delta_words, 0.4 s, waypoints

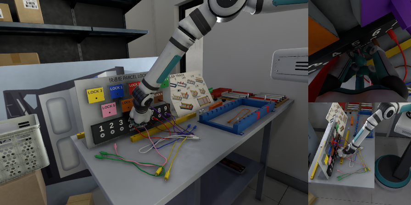R -97 324 783, -17 74 65, 65 58 -49, 24, tips 0 16 123, 12 2 145, -15 -20 76, 12 -15 98, -11 1 145. Base. Camera 386, -2 27 96, 100 7 0

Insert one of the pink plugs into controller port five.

R right 1 up 2 away 5 tipright 1 open 7t500511481i485499492m502503516r501498496l515500491 B500501500
